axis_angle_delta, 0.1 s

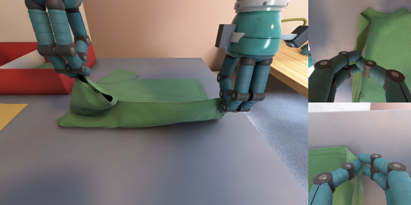R 396 -142 874, -14 0 -99, -99 0 14, 0, tips 0 -4 142, 12 6 144, -12 6 145. L 416 130 938, -9 0 -100, 100 0 -9, 0, tips 0 2 142, 12 -6 146, -12 -2 144. Base. Head 0 38. Camera 194 0 1036, 79 0 -62, 0 -100 0

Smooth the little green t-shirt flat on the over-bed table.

right position: 0.1 0.0 0.0; rotation: 0.84 -0.17 -0.51 0.1; thumb: 0.0 1.6 -0.9; index: 0.0 -1.2 -0.6; middle: 0.0 -1.3 -0.6
left position: -0.2 0.0 0.0; rotation: -0.76 0.55 -0.34 0.1; thumb: 0.0 -1.4 -0.8; index: 0.0 1.6 -0.8; middle: 0.0 1.1 -0.5
base: 0.0 0.0 0.0
head: -0.2 0.0
